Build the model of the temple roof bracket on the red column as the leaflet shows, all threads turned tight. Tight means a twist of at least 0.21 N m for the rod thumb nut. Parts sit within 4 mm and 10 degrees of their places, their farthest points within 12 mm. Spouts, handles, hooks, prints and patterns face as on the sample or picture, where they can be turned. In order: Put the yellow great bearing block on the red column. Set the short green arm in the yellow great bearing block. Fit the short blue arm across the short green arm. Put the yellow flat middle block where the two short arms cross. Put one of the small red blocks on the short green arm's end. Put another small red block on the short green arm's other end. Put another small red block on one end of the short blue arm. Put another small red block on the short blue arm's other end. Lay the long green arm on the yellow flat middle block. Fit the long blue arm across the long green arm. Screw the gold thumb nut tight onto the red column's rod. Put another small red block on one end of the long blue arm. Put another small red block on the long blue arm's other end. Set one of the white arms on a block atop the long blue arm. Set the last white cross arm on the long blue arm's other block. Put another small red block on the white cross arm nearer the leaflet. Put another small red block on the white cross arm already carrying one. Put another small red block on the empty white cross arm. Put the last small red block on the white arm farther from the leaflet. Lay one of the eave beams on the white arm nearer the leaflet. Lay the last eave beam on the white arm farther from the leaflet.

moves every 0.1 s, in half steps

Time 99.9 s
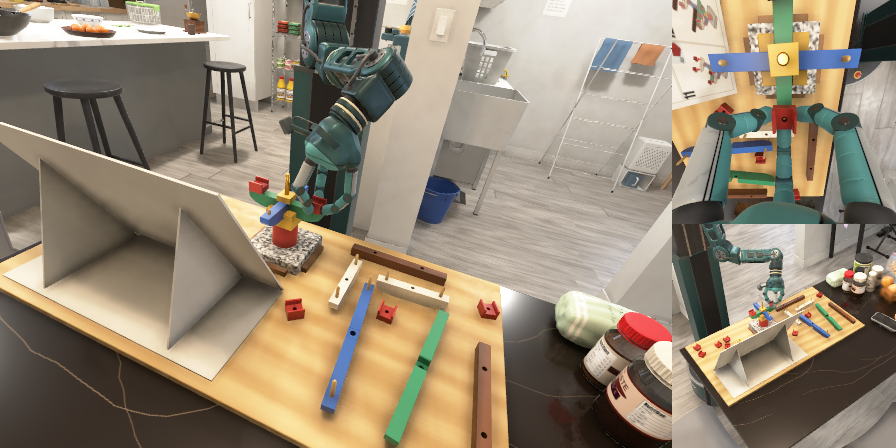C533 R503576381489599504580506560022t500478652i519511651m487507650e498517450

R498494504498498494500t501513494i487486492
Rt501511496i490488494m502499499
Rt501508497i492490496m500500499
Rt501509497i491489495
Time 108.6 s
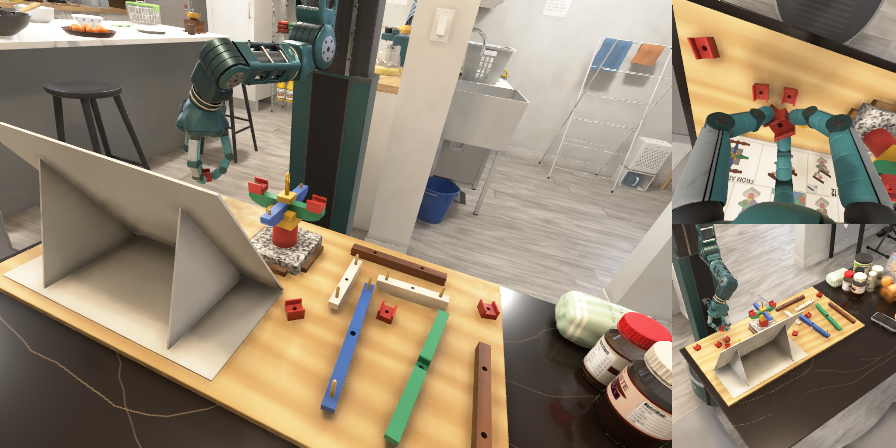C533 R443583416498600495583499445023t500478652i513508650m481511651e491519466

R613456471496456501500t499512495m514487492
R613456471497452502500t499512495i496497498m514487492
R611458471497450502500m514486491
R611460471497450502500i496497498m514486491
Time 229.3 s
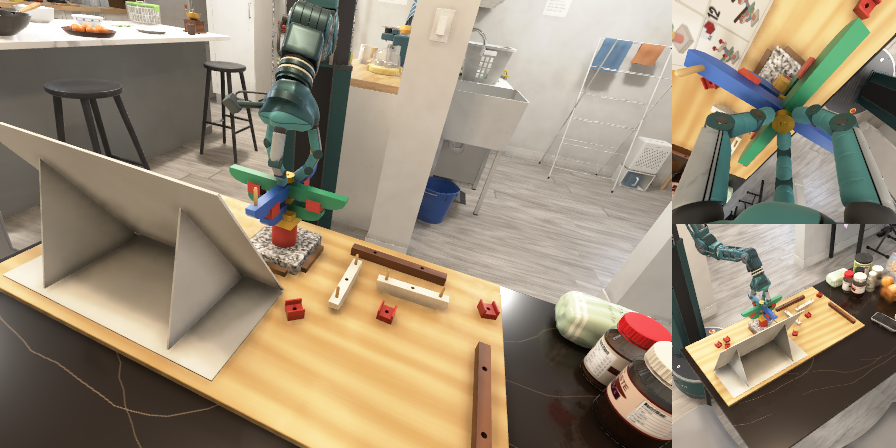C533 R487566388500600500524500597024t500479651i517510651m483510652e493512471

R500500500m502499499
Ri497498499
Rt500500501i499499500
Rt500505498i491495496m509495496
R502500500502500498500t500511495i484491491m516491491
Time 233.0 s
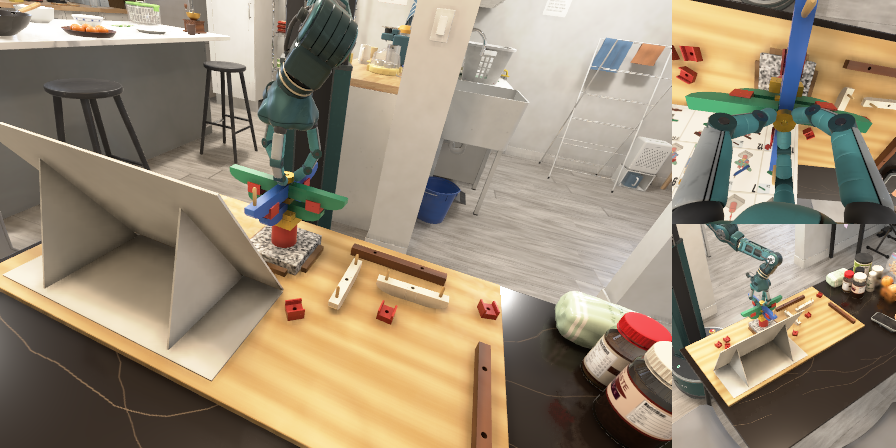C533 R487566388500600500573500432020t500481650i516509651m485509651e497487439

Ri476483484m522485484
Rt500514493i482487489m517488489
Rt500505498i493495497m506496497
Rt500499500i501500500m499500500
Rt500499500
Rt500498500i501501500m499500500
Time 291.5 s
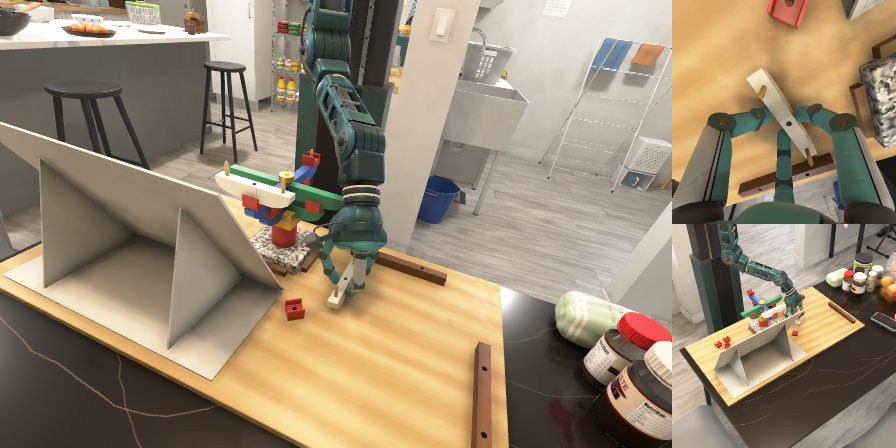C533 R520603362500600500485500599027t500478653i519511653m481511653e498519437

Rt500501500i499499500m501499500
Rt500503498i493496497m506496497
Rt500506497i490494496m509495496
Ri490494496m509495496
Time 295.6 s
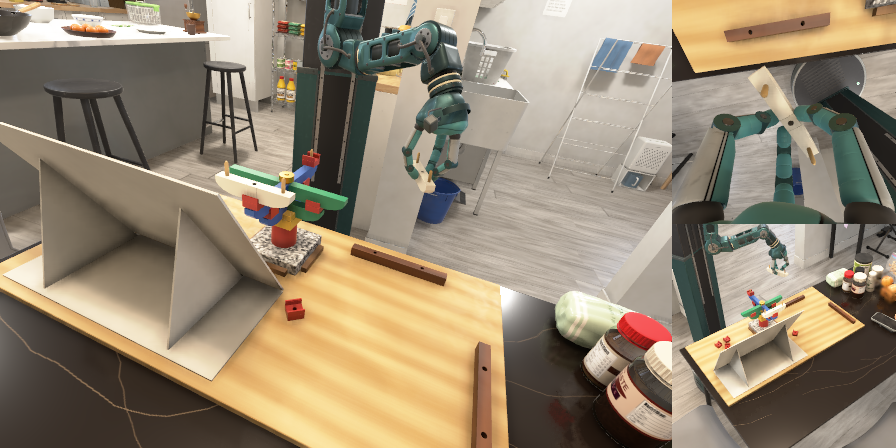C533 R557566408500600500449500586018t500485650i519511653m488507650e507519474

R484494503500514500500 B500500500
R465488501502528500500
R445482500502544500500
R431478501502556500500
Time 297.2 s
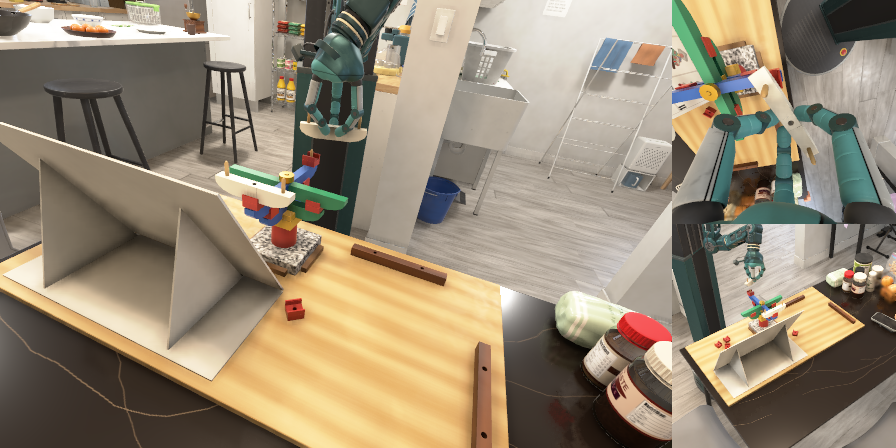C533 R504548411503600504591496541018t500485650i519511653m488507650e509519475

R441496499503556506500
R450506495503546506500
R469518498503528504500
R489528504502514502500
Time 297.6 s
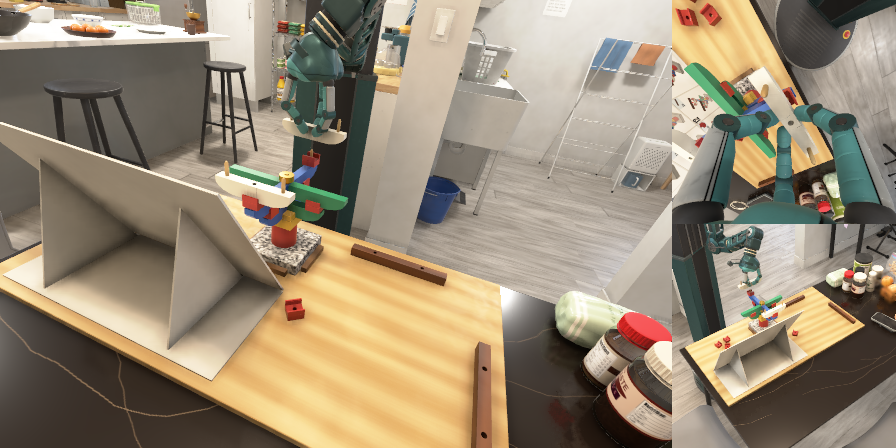C533 R496551410502600506599497514018t500485650i519511653m488507650e510519470

R501520506
R503508504500500500500
R500500500
hold
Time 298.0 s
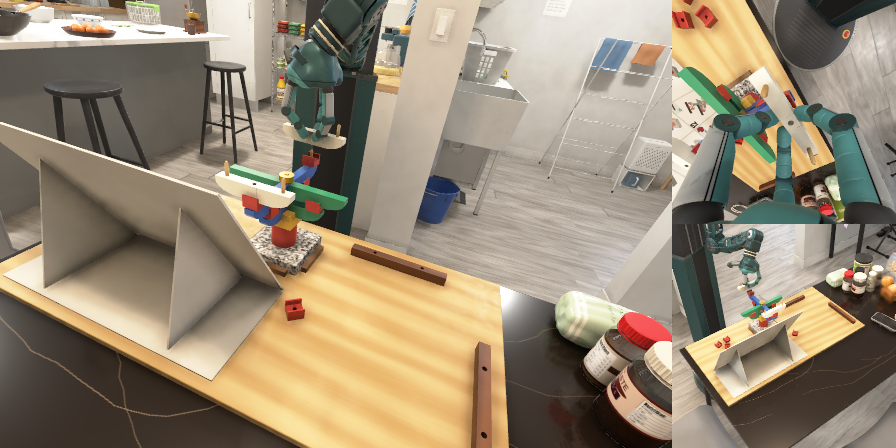C533 R496552411502600506599497513018t500485650i519511653m488507650e510519471

hold
hold
hold
hold
R500506498504500497500
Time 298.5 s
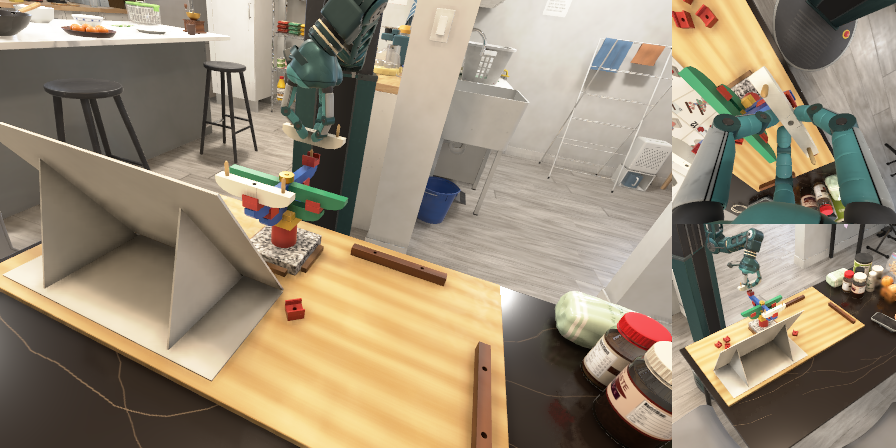C533 R496552411502600506599497513018t500485650i519511653m488507650e510519471

R497512496507500495500
R497512496505500495500
R499510496
R500510500
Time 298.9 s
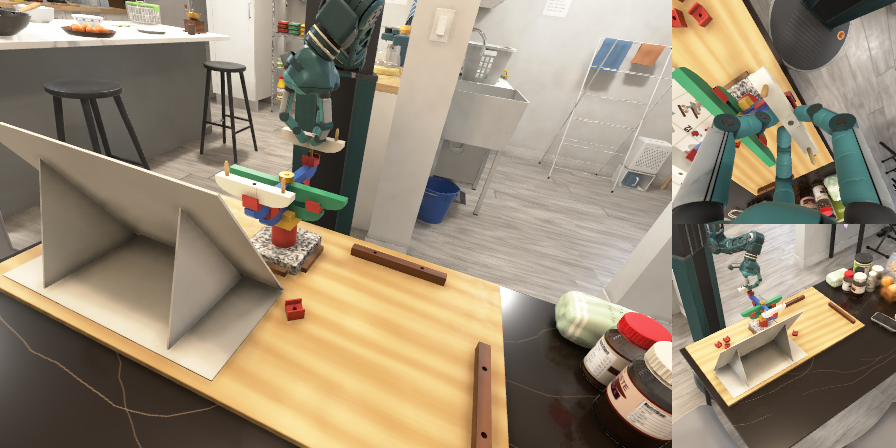C533 R495555410505600509599494513018t500485650i519511653m488507650e510519470

R500514502
R500516502
R500516500
hold
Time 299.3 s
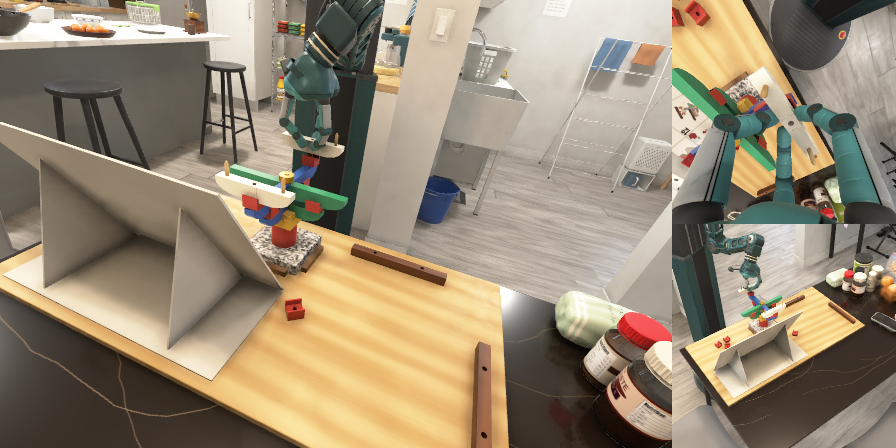C533 R495557410505600509599494513017t500486650i520511653m488507650e510519471

hold
hold
R502508500500494500500
R502512500500490500500i484491492m508496496
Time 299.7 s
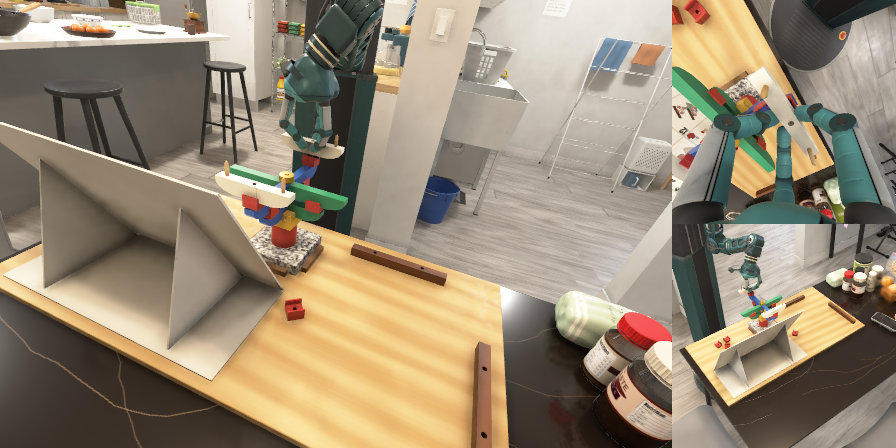C533 R496558410504600509599494515017t500486650i520511653m488507649e510519471

R500512500500496500500
R498510500500508500500
R498510500500516500500t500504498i483490492m508495496
R500508500500516500500
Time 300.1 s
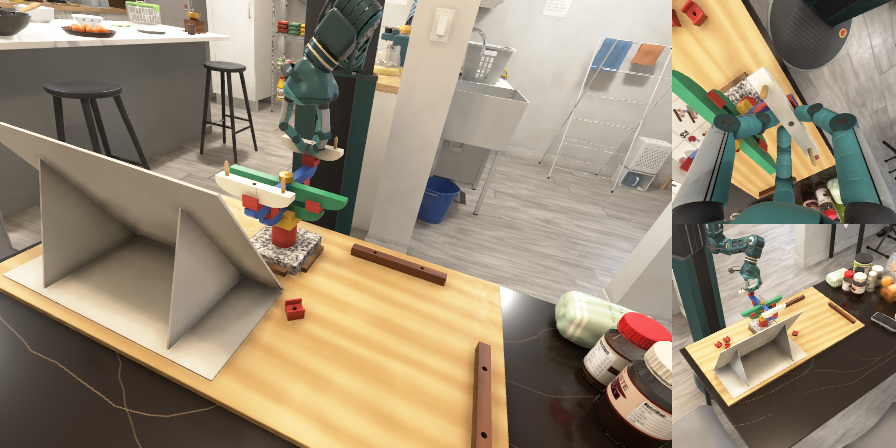C533 R495559410505600508599494510016t500486649i520511653m489506649e510519471

R500506500500510500500
R500506500
R500506500500494500500
R502508500500488500500
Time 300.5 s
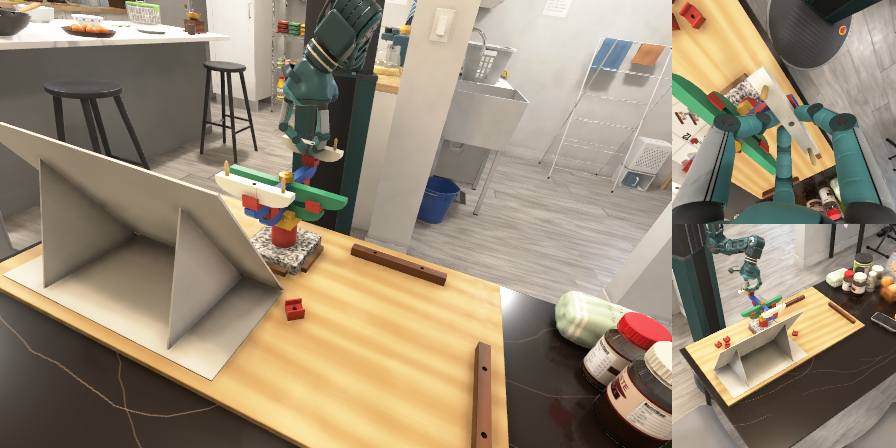C533 R495559410505600508599494510016t500486649i520511653m489506649e510519470

R502516500
R500522502
R500520502
hold
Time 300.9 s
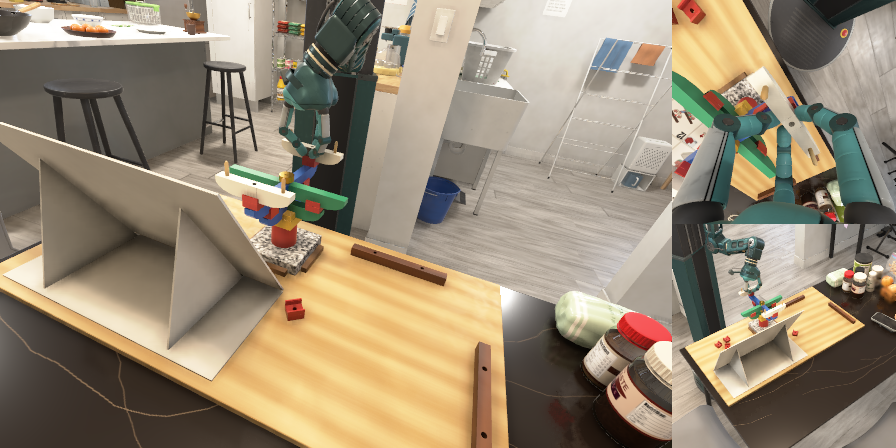C533 R495561410505600508599494512016t500487649i520512653m489506649e510519472

R500508500
R500504500t500504499i482489491m508495496
R500502500
R500500500m508495495
Ri482490491
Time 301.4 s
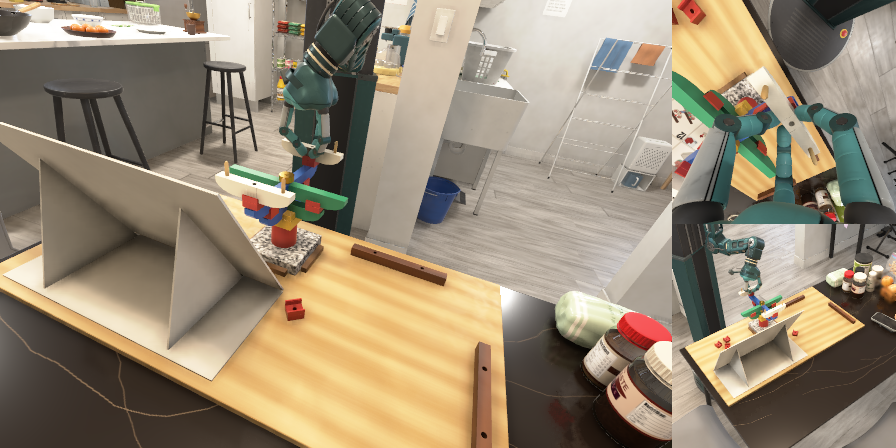C533 R495561410505600508599494512016t500487649i520512653m489506649e510519472

Rt500501500i486492494m504498498
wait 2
Rt500499500i488493495m502499499
Rt500494502i494496497m497502501
Rt500489503i500500499m491505503
Rt500489503i502501500m489506503
Rt500492502i503501500m488507503
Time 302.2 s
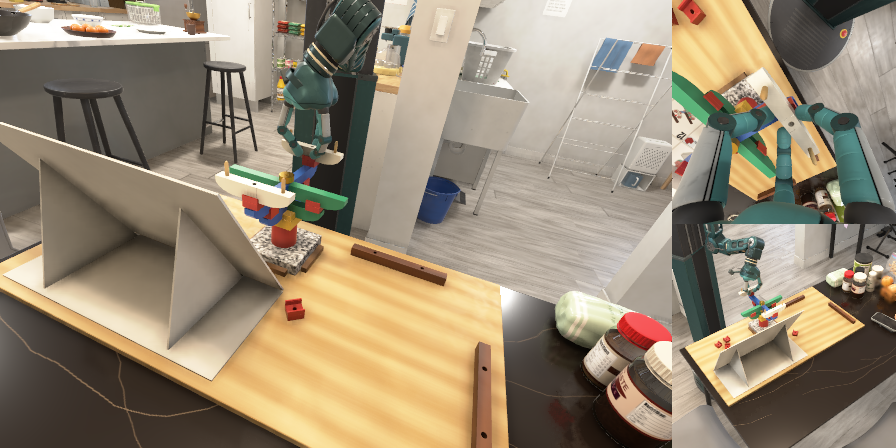C533 R495561410505600508599494512026t500477652i521512653m485508650e510519472

Rt500497500i502501499m488507502
Rm494504501
Rm499500500
Rm502499500
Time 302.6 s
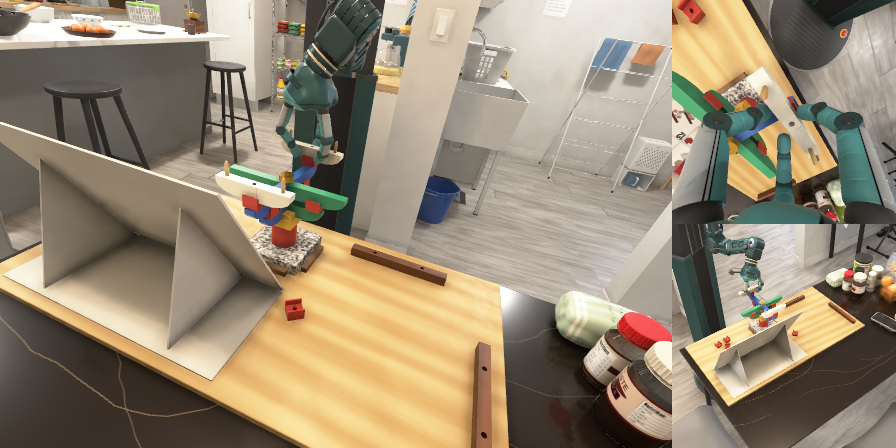C533 R495561410505600508599494512037t500474652i523513652m476514652e510519472

hold
hold
R500472500t500498500i501501500m499500500
R498442498500498500500
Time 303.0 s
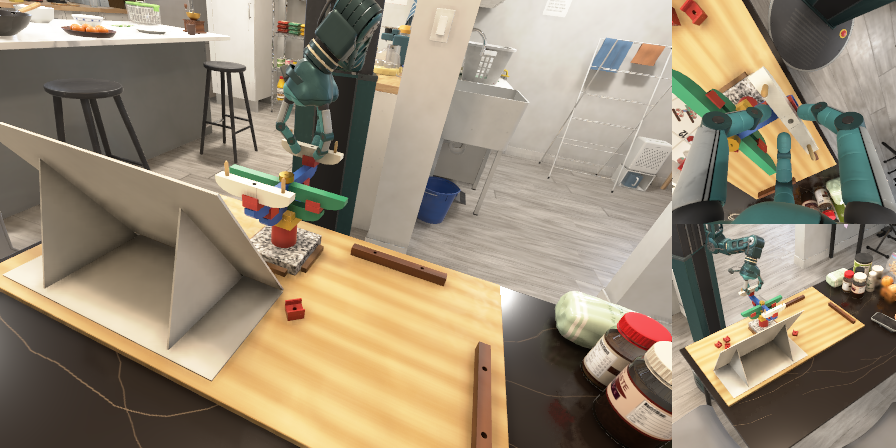C533 R495558410505600508599494512037t500473652i524514652m477514652e510519471

R486416482493496505500
R470412471487498509500
R436442484491516508500
R408486510499540504500
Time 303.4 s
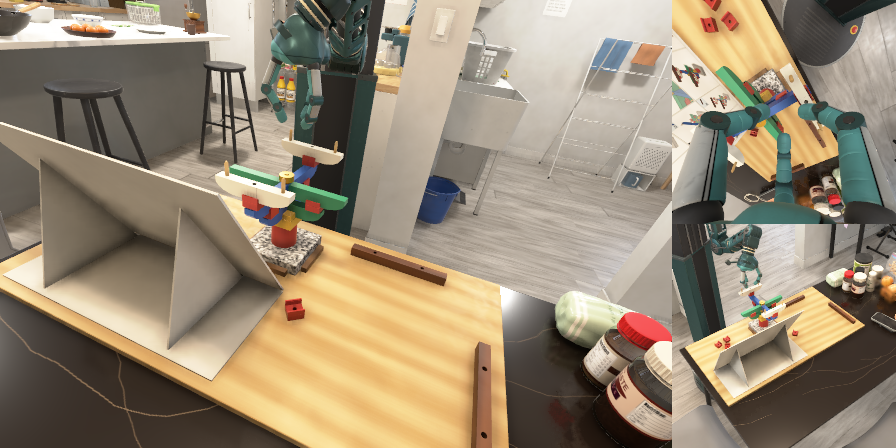C533 R486544407500600502600499507039t500472652i524514652m476514652e510519464

R398536532504554501500
R404568541508558498500
R407586534506552499500
R404590520500544502500
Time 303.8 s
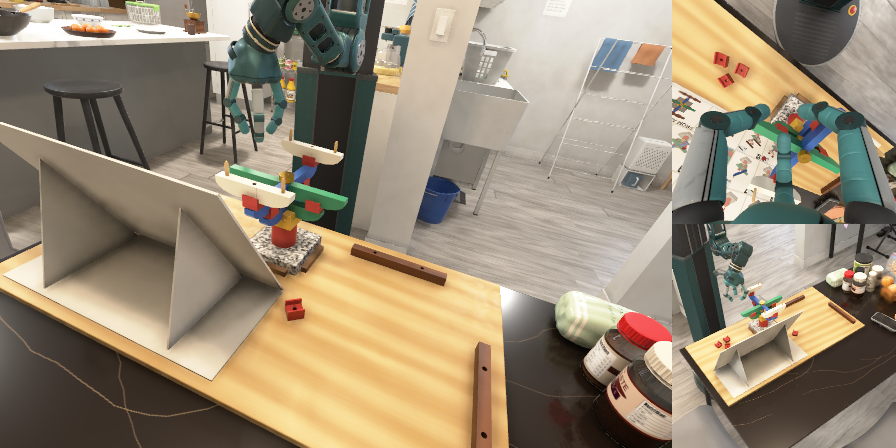C533 R467557414503600505595499470039t500472652i524514652m476514652e508519463

R403592513497536505500
R402592511497532505500
R402592511497530505500
R404590510497528505500
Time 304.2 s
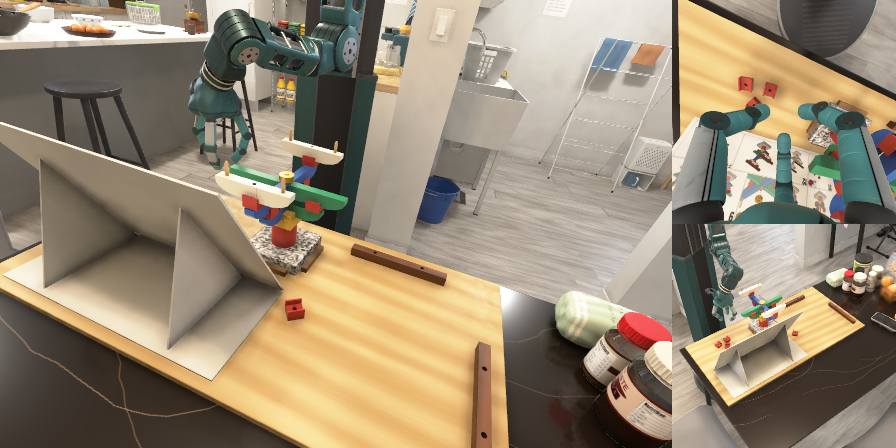C533 R447575416502600503586500449039t500472652i524514652m476514652e502518458

R412586511497524505500
R423580511497520505500
R438566508496516503500
R454554505496512503500
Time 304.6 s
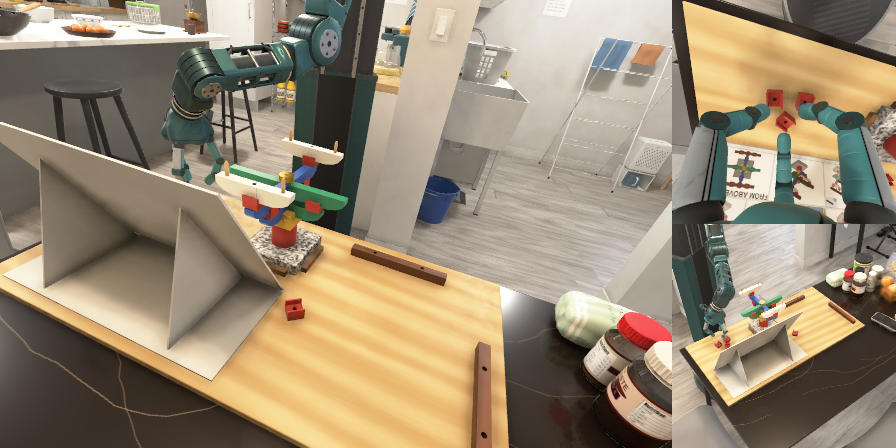C533 R432590418501600501579499438039t500472652i524514652m476514652e492515451

R474538503
R490528502
R498516500
hold
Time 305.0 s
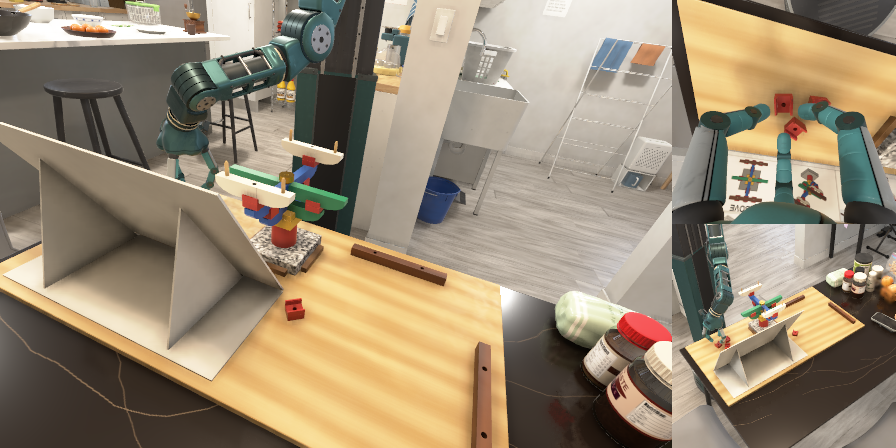C533 R429595418500600500578500437039t500472652i524514652m476514652e488514449

hold
hold
R500518502500502500500
R498534502
R498540500
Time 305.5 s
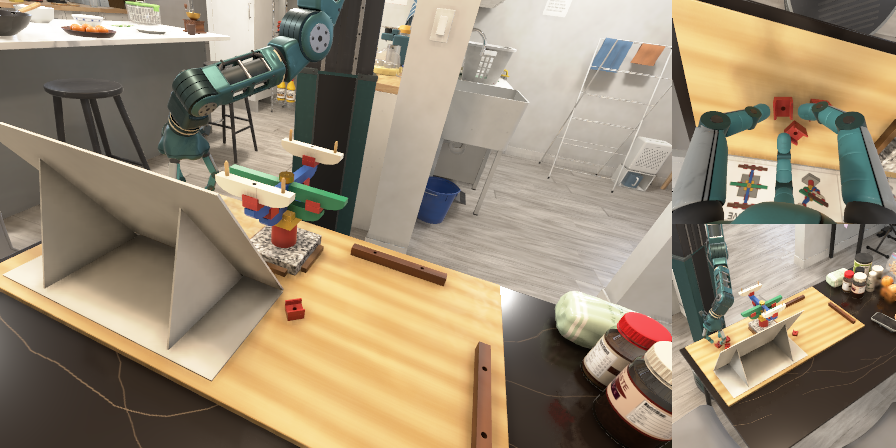C533 R429598418500600500577500436039t500472652i524514652m476514652e487513447

R498534498
R500526500
R502520500
R502514500
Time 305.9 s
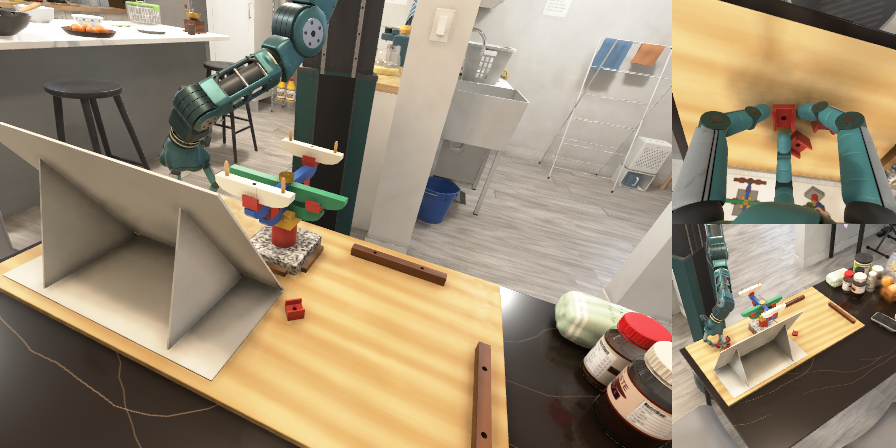C533 R429604418500600500577500436039t500472652i524514652m476514652e484511445

R500510498
hold
hold
R500500500
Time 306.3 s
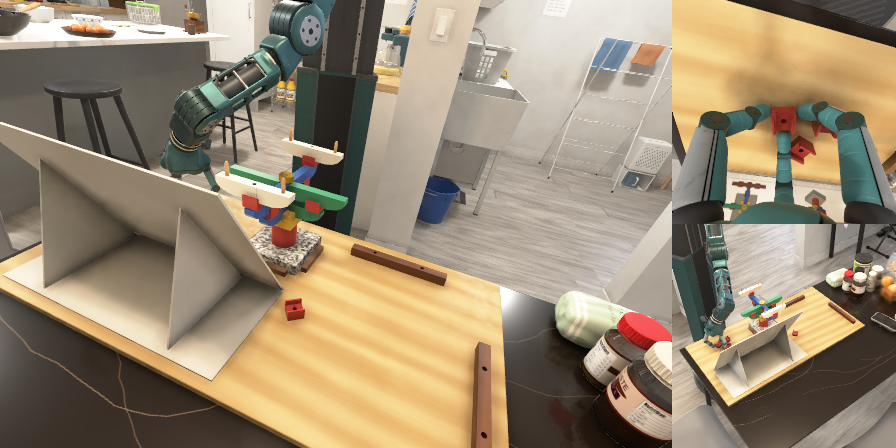C533 R429605418500600500577500436039t500472652i524514652m476514652e483510444

hold
hold
Rt500502500i499499500m502499500
Rt500504500i497498500m504498500
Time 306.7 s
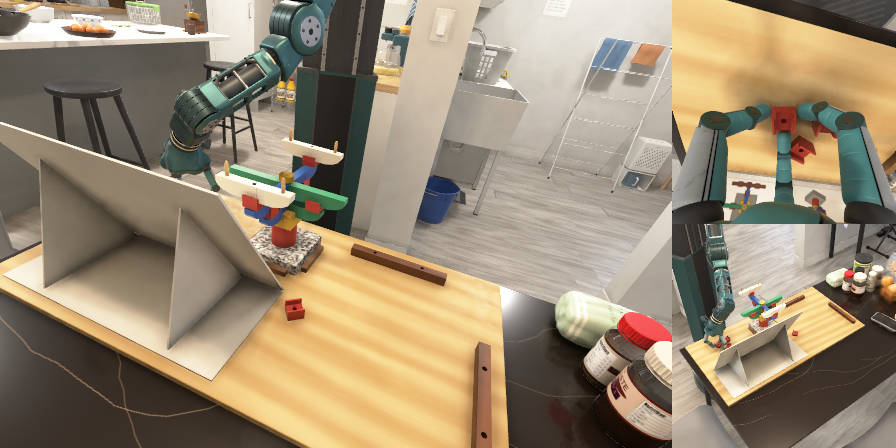C533 R429605418500600500577500436038t500473652i524514652m476514652e483511444

Rt500504500
Rt500504500i497498500m504498500
Rt500504500i497498500m503498500
Rt500501499i498499499m502499499
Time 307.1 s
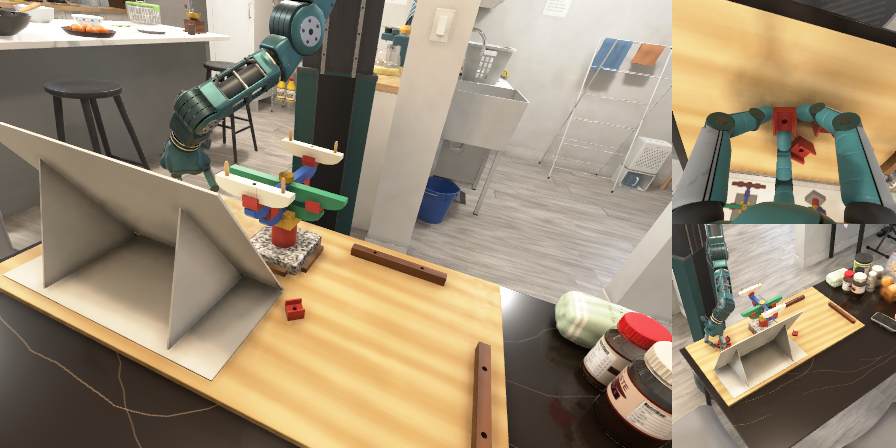C533 R429605418500600500577500436030t500477653i521512652m481511652e483511444

Rt500506497i492495496m507496496
Rt500510495i486492493m513493493
Rt500512495i485491493m513492493
Rt500510496i488493495m509495496
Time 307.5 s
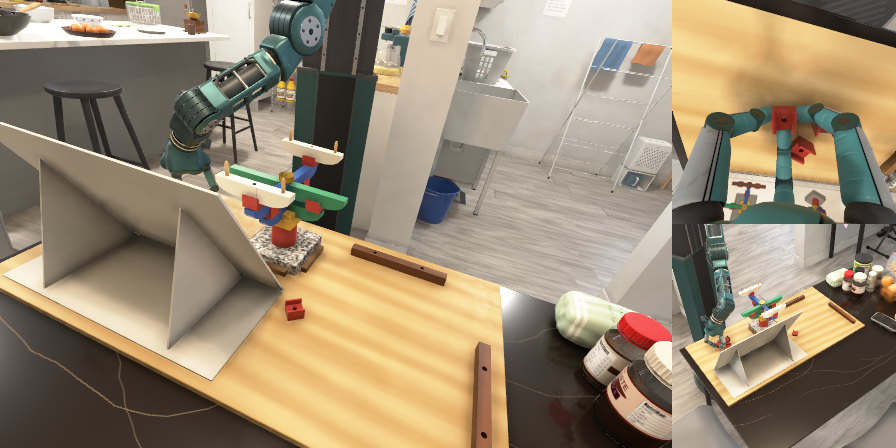C533 R429605418500600500577500436023t500478651i520511651m487507649e483511444

Rt500508497i490494496m501499500
hold
Ri490493496
R500498500i491493495
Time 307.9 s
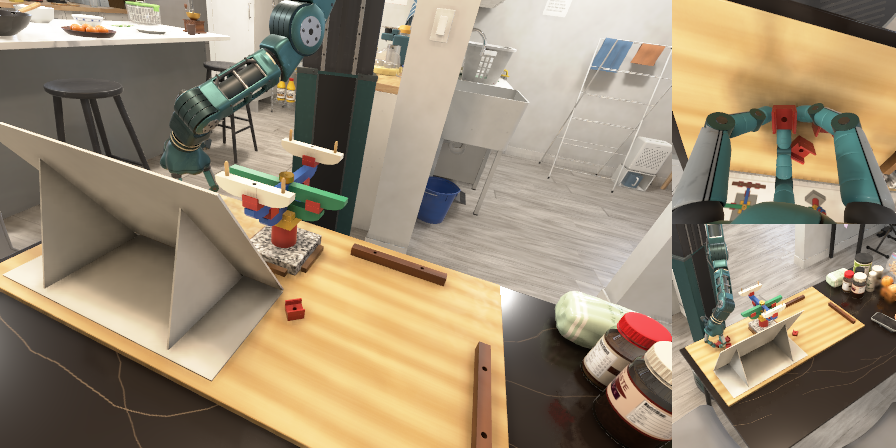C533 R429605418500600500577500436024t500478651i520511652m487508650e483511444

R500488500i491493495
R500474500i491493495
R500454500i491493496
R502436500i491492496
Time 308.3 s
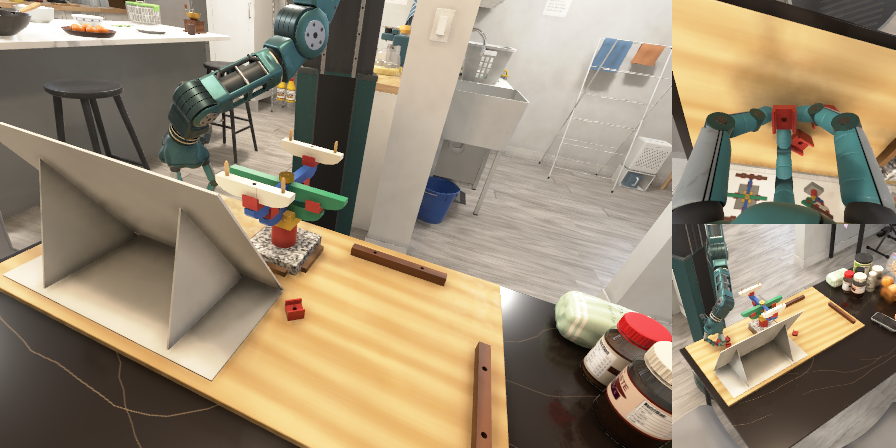C533 R429600418500600500577500436024t500478652i520511651m487508650e486512447

R507422495500496500500i490492495
R514412487500490500500t500510496i489490494m504497498
R529406470502480500500t500511495i487489493m505496497
R546404454502470502500t500512495i487489493m506496497
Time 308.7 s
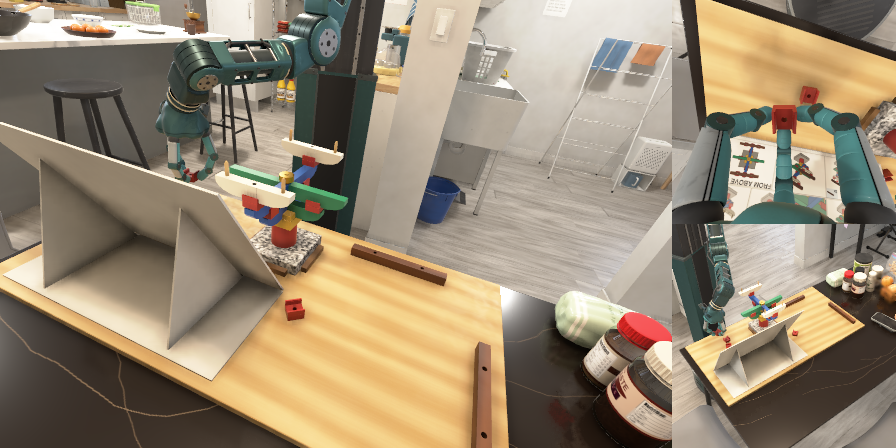C533 R432583415499600500581500442023t500478651i520511651m487508649e493515451

R560410442500462502500i487489492
R569418434500456500500i487488492
R573426427502450500500i487488493m505497498
R579434424502446502500i487488493
